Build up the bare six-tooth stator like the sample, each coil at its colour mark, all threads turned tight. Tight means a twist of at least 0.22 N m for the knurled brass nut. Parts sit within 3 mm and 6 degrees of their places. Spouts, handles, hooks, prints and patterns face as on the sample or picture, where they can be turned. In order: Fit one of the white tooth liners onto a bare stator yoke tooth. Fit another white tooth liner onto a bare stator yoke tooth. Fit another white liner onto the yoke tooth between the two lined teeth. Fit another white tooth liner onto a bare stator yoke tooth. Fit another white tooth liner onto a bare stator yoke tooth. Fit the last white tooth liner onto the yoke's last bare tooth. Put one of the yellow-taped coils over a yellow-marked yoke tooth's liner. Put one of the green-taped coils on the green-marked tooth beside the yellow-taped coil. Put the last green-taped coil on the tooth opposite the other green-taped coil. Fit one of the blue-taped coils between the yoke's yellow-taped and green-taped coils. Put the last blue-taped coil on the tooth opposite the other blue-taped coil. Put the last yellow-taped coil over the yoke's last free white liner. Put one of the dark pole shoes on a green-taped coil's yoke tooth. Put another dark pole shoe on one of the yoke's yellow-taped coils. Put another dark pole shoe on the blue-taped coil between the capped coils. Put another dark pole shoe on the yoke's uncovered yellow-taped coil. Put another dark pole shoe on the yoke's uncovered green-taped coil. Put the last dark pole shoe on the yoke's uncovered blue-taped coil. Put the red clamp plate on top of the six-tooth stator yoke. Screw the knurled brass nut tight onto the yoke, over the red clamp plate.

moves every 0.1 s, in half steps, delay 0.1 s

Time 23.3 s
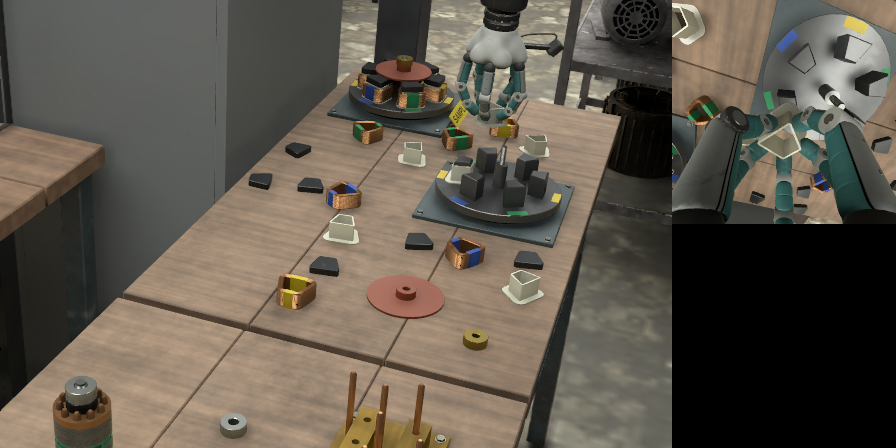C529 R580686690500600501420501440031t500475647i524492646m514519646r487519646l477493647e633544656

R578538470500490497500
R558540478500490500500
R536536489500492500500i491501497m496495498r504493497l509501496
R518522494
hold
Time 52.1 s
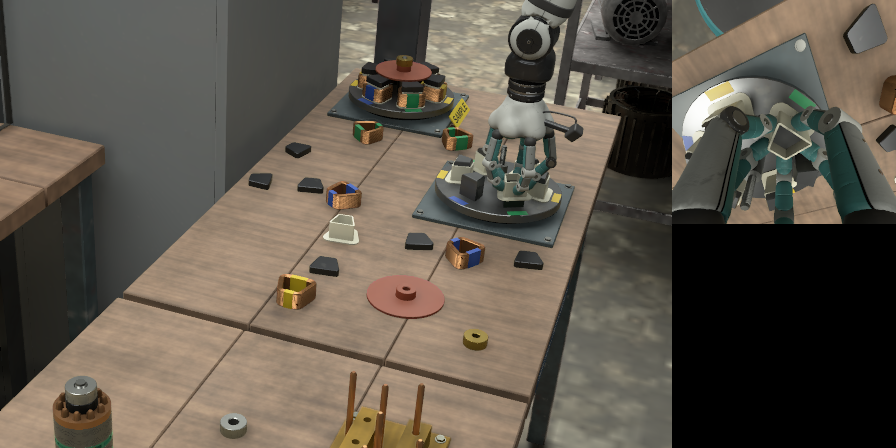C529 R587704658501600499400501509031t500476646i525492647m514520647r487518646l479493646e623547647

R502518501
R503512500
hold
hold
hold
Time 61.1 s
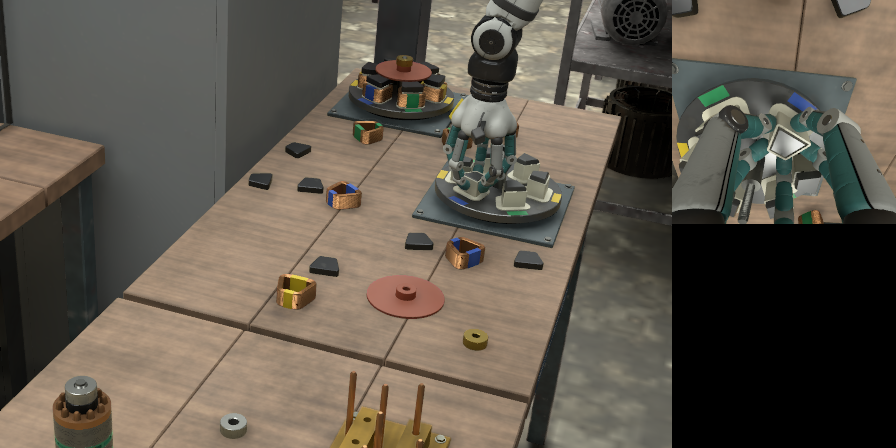C529 R572707663499600500460500591032t500475646i523493647m513520646r486519646l478493646e616553649

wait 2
R503502500
hold
Rt500505498i492502497m496492497r503496498l506502498
Rt500502499i497501499m499497499r501499499l502501499
R503500500t500499500i501500500m501500500r500501500l499500500
hold
R502500501t500499500i501500500m501500500r500501500
Rt500499500m501501500r499501500l499499500
R503494500t500497500i503499500m502502500r498502500l497499500
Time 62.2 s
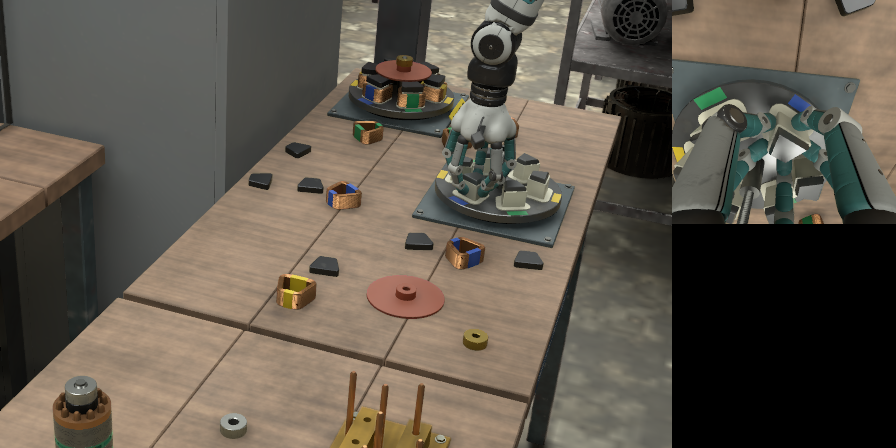C529 R572708663499600500460500591035t500473646i525492647m514522647r486520646l476493646e615554649

R503478500t500492500i508497500m505506500r495506500l491497500
R503460500r495506500l492497500
R503444500t500496500i505498500
R501436498t500501500i501500500m501501500r499502500l498499500
R494436492t500498500i503499500m503503500r498504500l497498500
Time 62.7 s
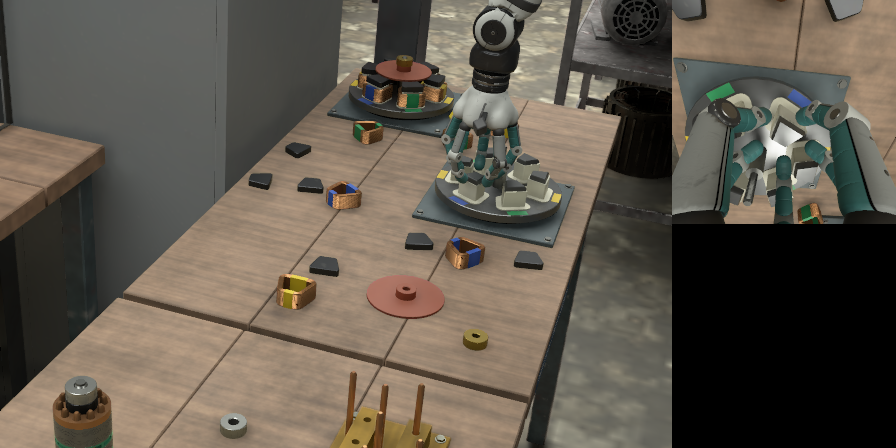C529 R572700662499600500460500591050t500466646i532490647m519527647r481526646l469490646e621549647

R483442480500502500500t500494500i506498500m505505500r496506500l494498500
R463452460t500491500i508497500m506507500r494508500l491497500
R447464442500502500500l493498500
R439478430
R435488426498502499500
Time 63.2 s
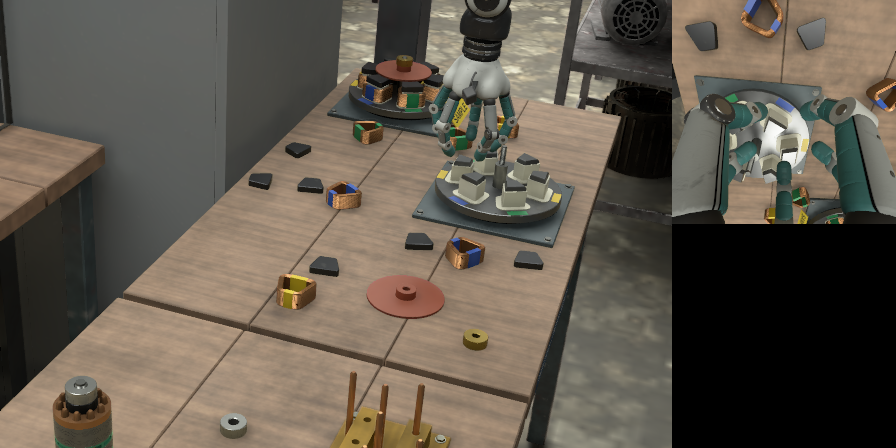C529 R564686654499600500461499592067t500458647i539487647m524533647r476534646l461487647e627544641

R433498424497504500500
R433506424499504502500
R435512426
R435518426
R435524426499502502500
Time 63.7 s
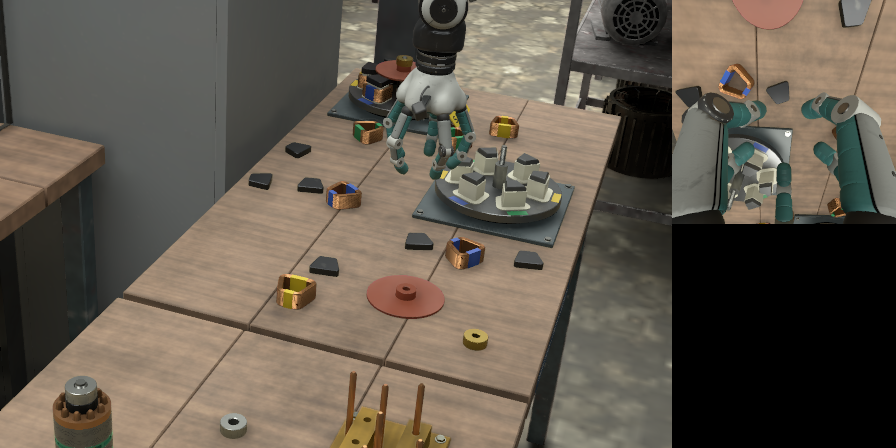C529 R545687633500600500463500593070t500457646i541487647m525535647r475535646l459487647e616550632

R435530426
R435532426500502500500
R433534424500502500500
R433536424499502502500
R435536426499502502500
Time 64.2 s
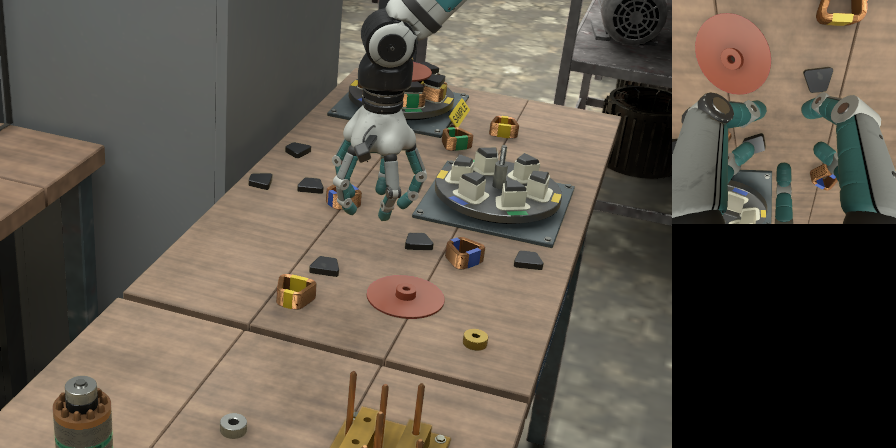C529 R526695612500600501465499594070t500457646i541487647m525535647r474535646l459487647e602565622

R435534426499502502500
R435532426499502502500
R436530430499502502500
R443526438499502502500
R460520455499502502500
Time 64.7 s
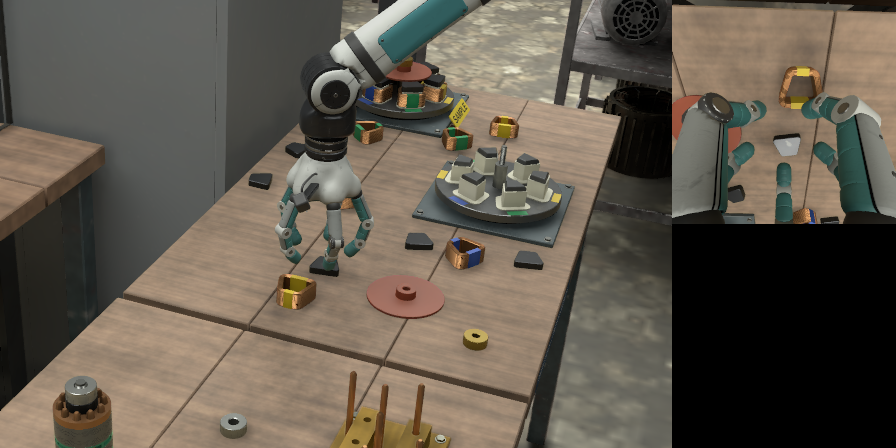C529 R507705591501600500467500594070t500457646i541487647m525535647r474535646l459487647e591588611

R477514472
R492504488
R500498497
hold
hold
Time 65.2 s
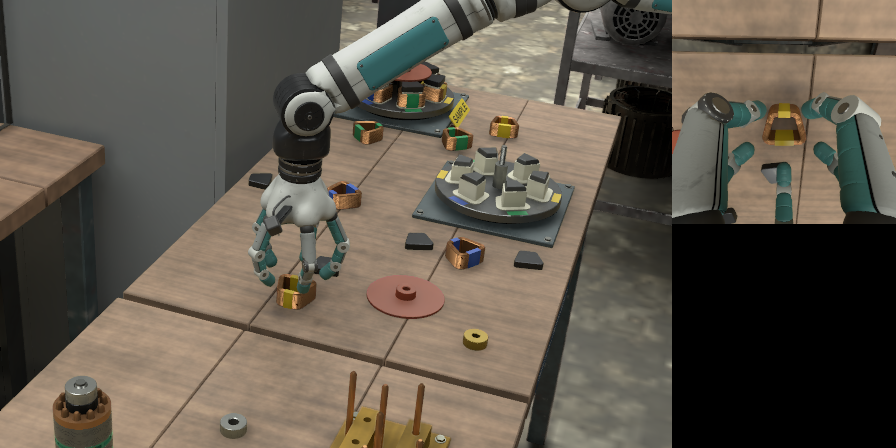C529 R500709583500600500468500595070t500457646i541487647m525535647r474535646l459487647e588600608

R503510503
R503520503
R503526503
R502524501t500501500i497501500m499498500r501499500l502500500
R503520503i498501499m499499499l501500500
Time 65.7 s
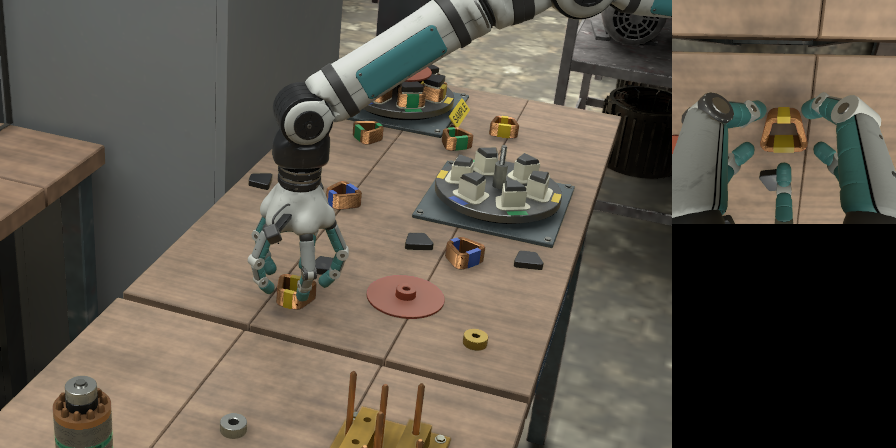C529 R500713583500600500467500595070t500457646i541487647m525535647r474535646l459487647e588603608

R503512503t500505499i492503498m495494498r504495499l507502499
Rt500501500i499501500m499499500r500499500l501500500
R503498500i499500500r500499500l501500500
Rt500505499i493502498m496495499r504494498l507502498
Rt500501500i499500500m500499500r500500501l501501500
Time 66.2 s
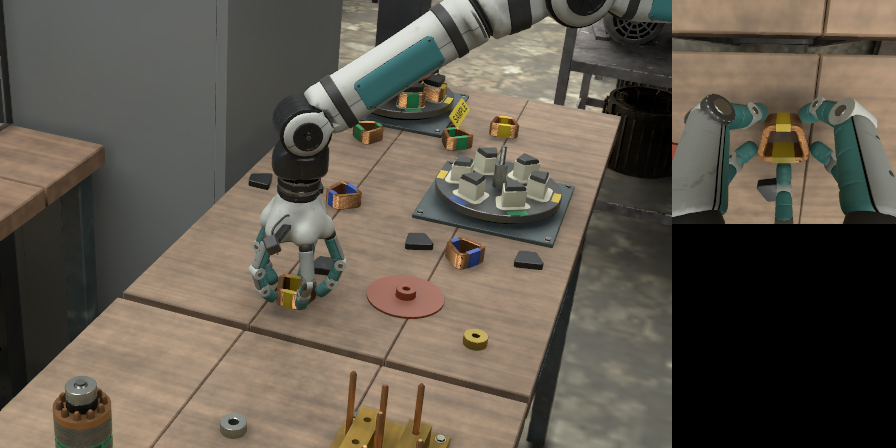C529 R500716583500600500467500595064t500460646i536488646m523532646r476533646l462487646e587605608

Rt500503501i497501501m498497501r502498501l503501501
Rt500503501i498501501m501501501r502498501l498500501
Rt500504500
Rt500506500i495501500r503496500
Rt500505500i495501500r503496500
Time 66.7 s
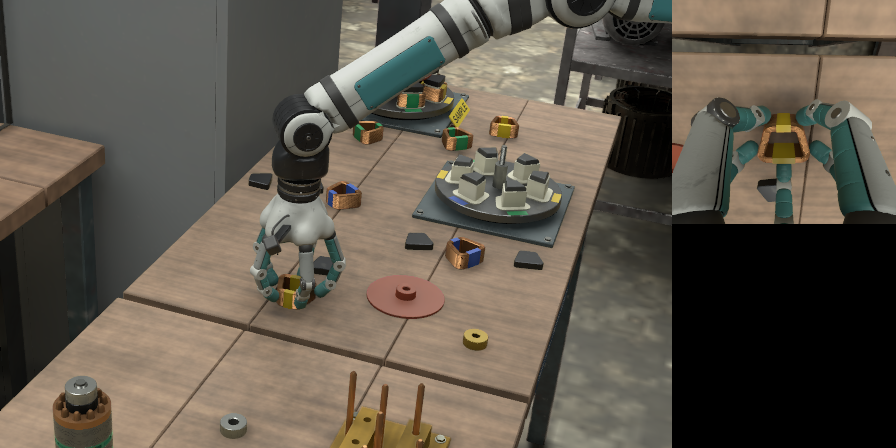C529 R500716583500600500467500595056t500465647i532490646m522530647r479529646l464488647e587605608

Rt500505500i501500500r501500500
Rt500505498i493502497m494493497r505493497l508503498
Rt500510495i485505493m490486494r510486493l516505494
R503496503t500514493i478507490m486481491r514480489l522507491
R503484503i480507490m488484492l519507492
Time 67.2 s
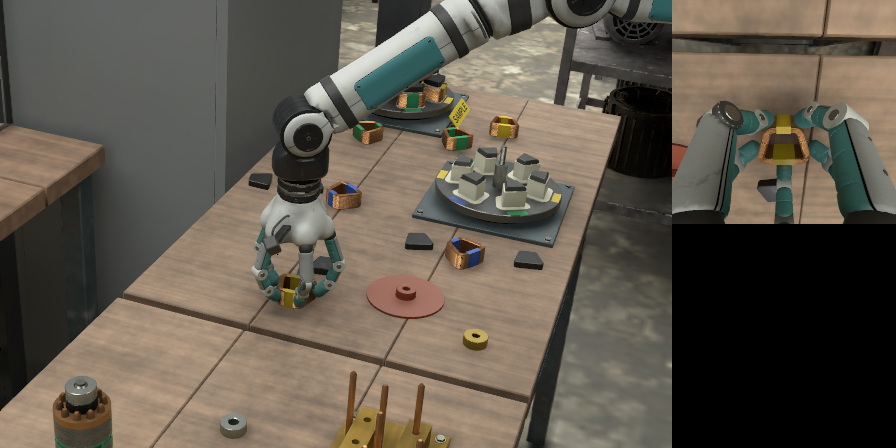C529 R500717583500600500467500595049t500470646i529491646m521527646r480528647l467488646e587605608

R503468503i481506491m488487493r514480489l516508493
R509454511499492502500m487488493r513481490
R520448525500480500500l515509493
R536448547502472501500m487489493
R549450566502466501500
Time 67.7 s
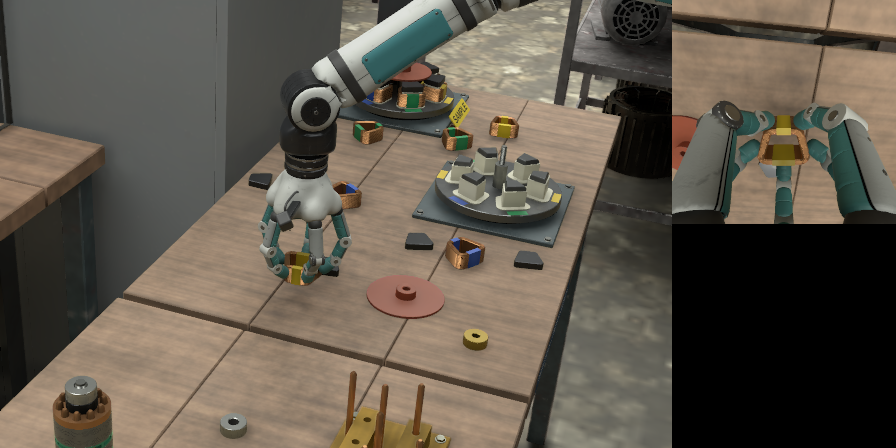C529 R503707587500600500458500591048t500470646i528491646m521525645r480528647l468488645e589596609

R557452578500464500500
R562456582501464498500
R563460583501464498500i481504491m486489493r514481490l515510493
R563462583500464500500
R562464584500466500500
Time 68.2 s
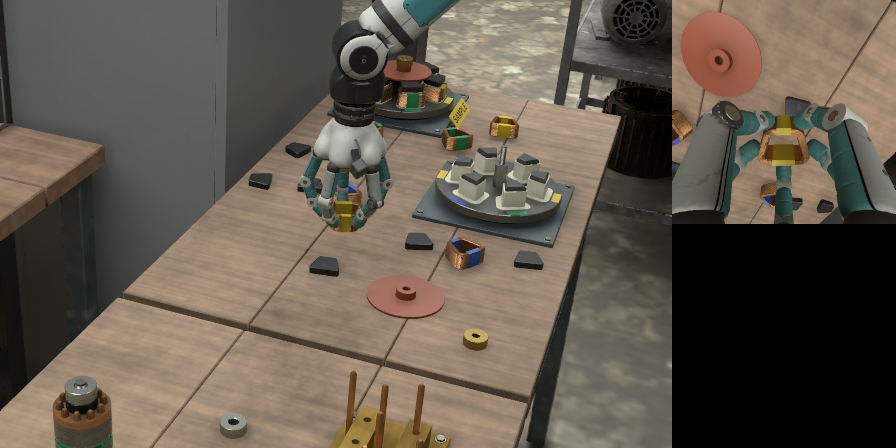C529 R519696609499600500430499571048t500470645i528491645m520526645r480528647l468488645e598572619

R562466584501466498500
R561472583501464498500m486490493l515511493
R561476583501464498500
R562480584503464500500
R563482583503464500500
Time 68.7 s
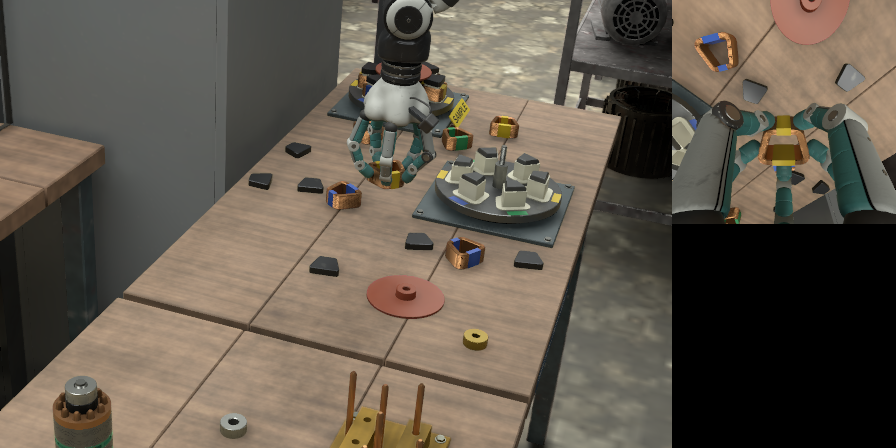C529 R535689632499600500410499544048t500471645i528491645m520526645r480528647l468489645e609557630

R562488582501464498500
R561492583500464500500
R561498583502464501500t500511495i482504492m485490493r514480489l515512493
R563502583503464500500
R563510583501464498500
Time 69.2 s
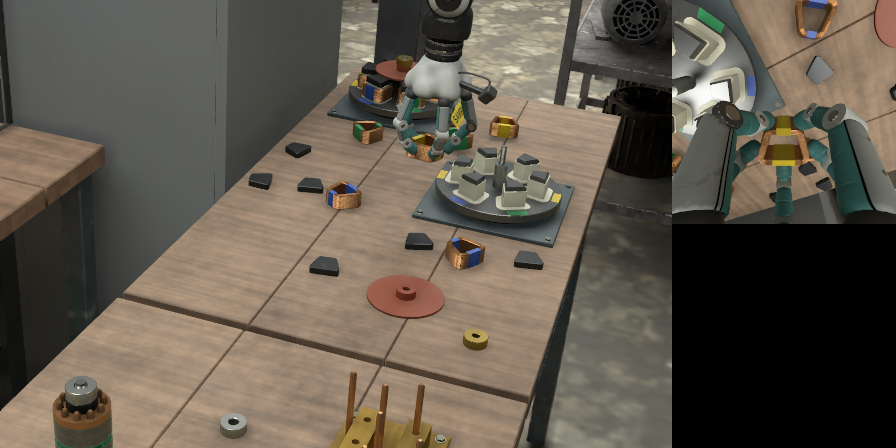C529 R552687654498600500401498510048t500471645i528491645m520526645r480528647l468489645e619549640

R561516583501464498500
R559522579503464500500
R552524571502466501500
R540528552502470501500
R525530532503476500500i483503492m484491493r515480488l515513492
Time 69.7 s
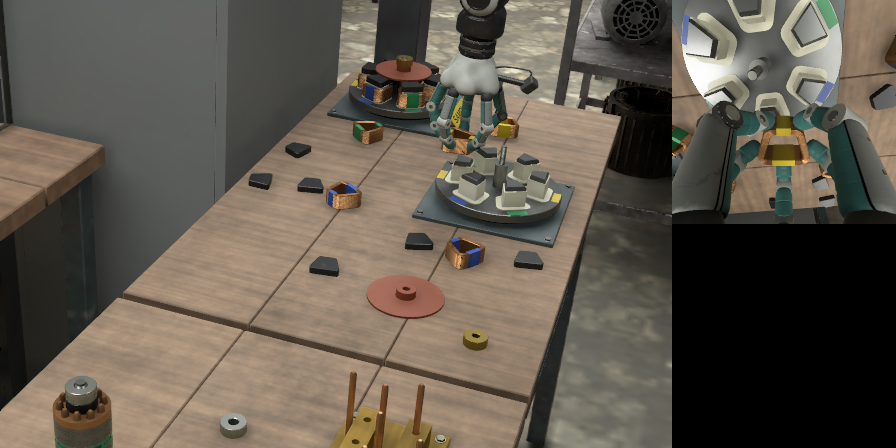C529 R567693675498600500403498477048t500471645i528491645m520526645r479528647l468489645e624548651

R512518513
R505502504500496500500
hold
hold
R503500500
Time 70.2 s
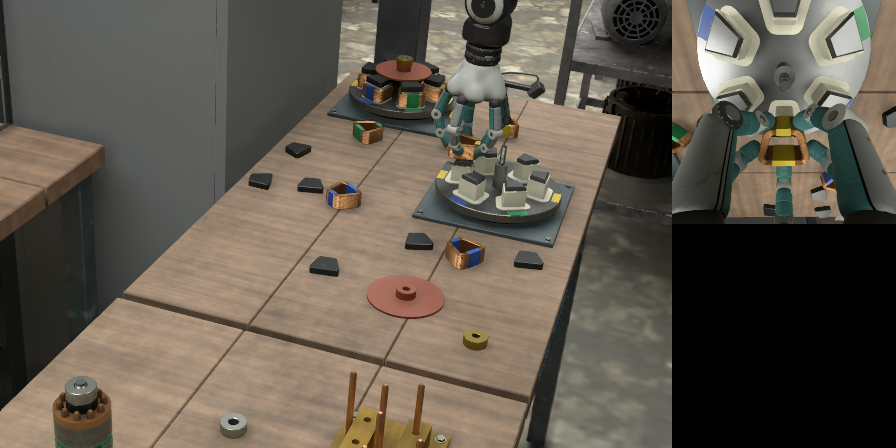C529 R569697678498600500405498469048t500471645i527492645m520526645r479528647l468489645e623550654

R504506498502502501500
R504512498t500510496i484502493m483491493l515513492
R504516498
R503518500
R502518501
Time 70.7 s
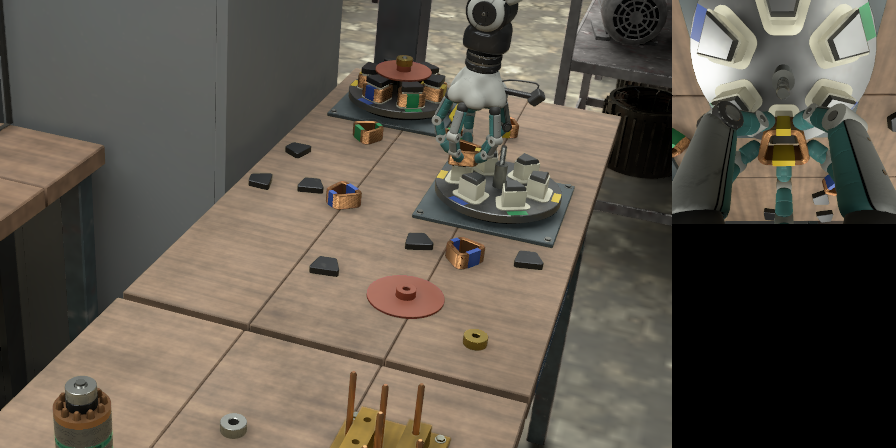C529 R570700678497600501405498470048t500471645i527491645m520526646r479528647l468489645e621551654

R502522501
R502522501
R503520500
R503516500
R503512500t500509496i485502494l516514492
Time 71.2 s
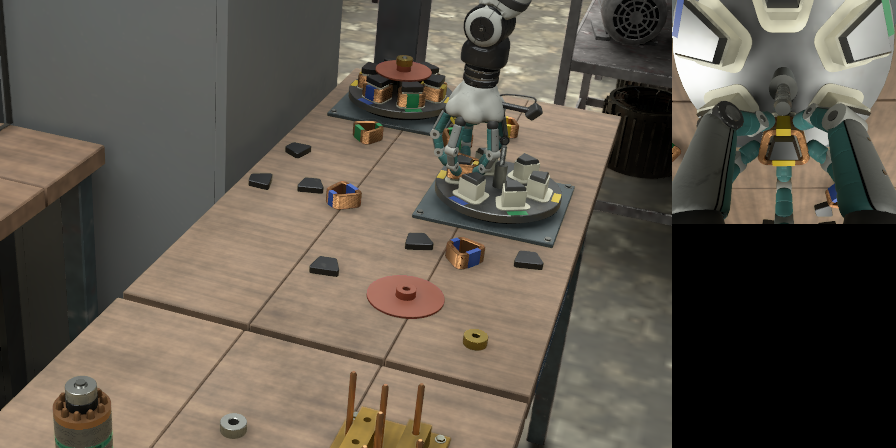C529 R570706678497600501405498470048t500471645i527491645m520526646r479528647l468489645e617555656

R503508500
hold
R502502501
hold
R503502500
Rt500507497i489501495m490491495r512483491l512511494
Rt500502500i496500499m495498499r504494498l504504499
R503500500t500499500i501500500m500501500r500500501l499500500
Rm500501500r500501500
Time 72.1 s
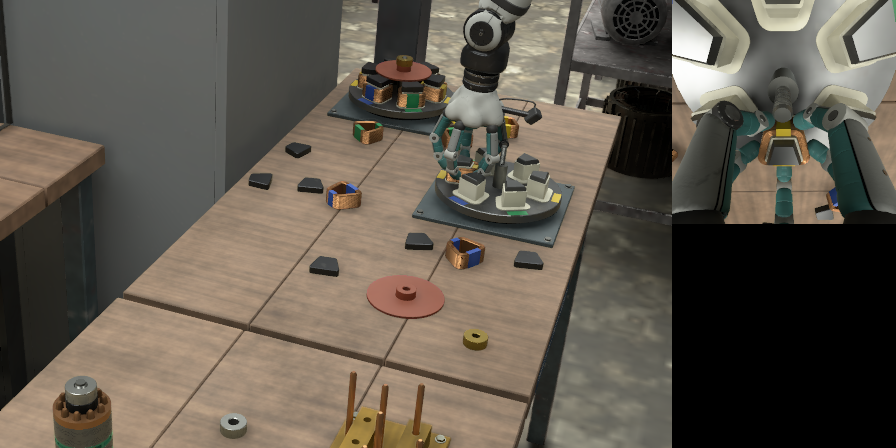C529 R569708678497600501405498470051t500470646i528491646m521527646r479529647l467489646e616556657

Rm500501500r500500499
Rt500499500i501500500m500501500r500500499l499500500
R503494500t500497500i503499500m501503500r498502500l497500500
R503474500t500492500i508497500m503505500r497504500l494499500
R503452500t500493501i507497501m503505501l494499501
R502436501t500495501i506498501m501503501r499501500l497499501
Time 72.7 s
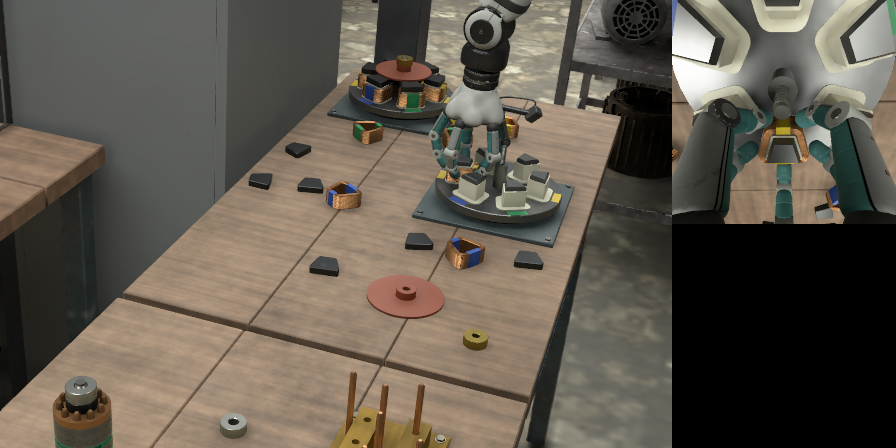C529 R569706678497600501405498470058t500466646i532490646m523530646r477532647l463488646e617554656

R500430503498498499500t500497501i504499501l498499501
R495434512498492499500t500496500i504499500m501502500r499501500l498499500
R486442522500486500500t500496500
R470458545500478500500l499500500
R457476566501472498500
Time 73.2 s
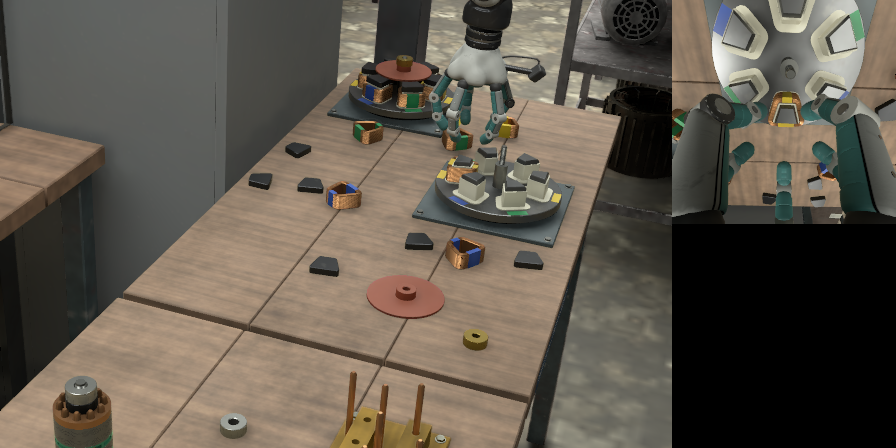C529 R568689680497600500407498464067t500458647i539487646m525534647r475534647l459487647e627546652

R448496576501472498500i501499500
R444510581501472498500
R444522581500472500500
R446530582500472500500
R446538582500470500500
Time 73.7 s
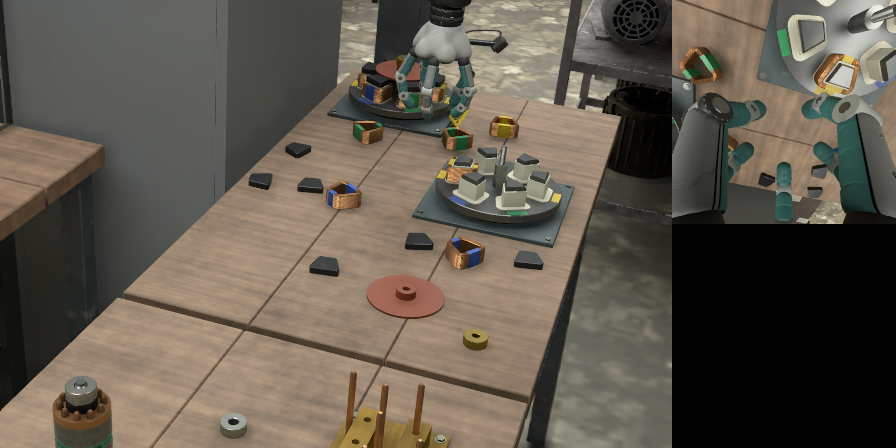C529 R553688701499600500420499441069t500457647i541487646m525534647r475535647l458487647e618556663

R444542581502470501500
R442546580503472500500
R445546580503472500500
R446544575502472501500
R452540569502472501500
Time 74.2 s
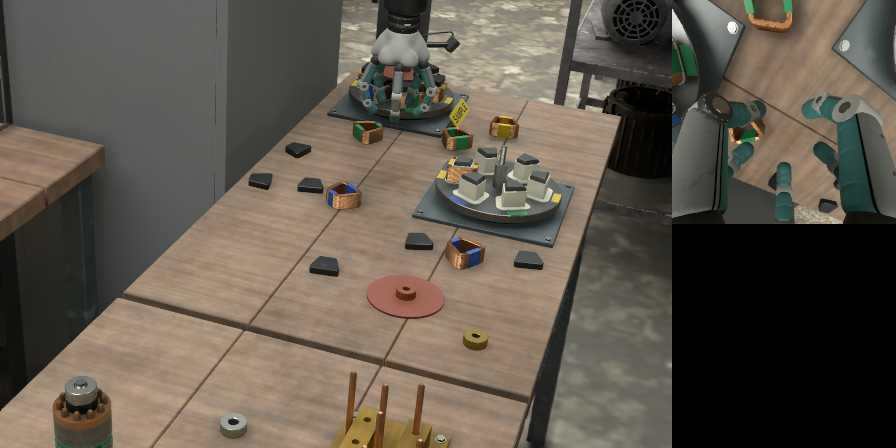C529 R537701723500600500439500421069t500457647i541486646m525534647r475535647l458487647e607580676

R466534550502476501500
R480526530502482501500
R491512513502490501500
hold
hold
